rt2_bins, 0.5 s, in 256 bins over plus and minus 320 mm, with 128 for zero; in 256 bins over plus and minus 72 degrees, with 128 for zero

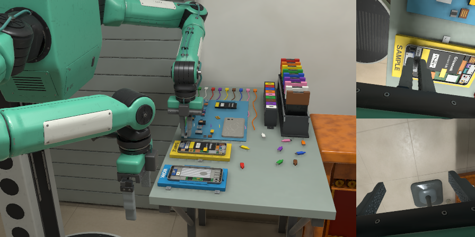R 394 -360 149, 0 0 -100, 0 100 0, 110. L 415 134 64, 0 0 -100, 100 1 0, 9. Base. Camera 626 -1062 666, -18 89 -41, 98 18 -3

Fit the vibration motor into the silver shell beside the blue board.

0 128 128 128 128 128 128 0 130 77 125 129 128 128 237 128 128 128
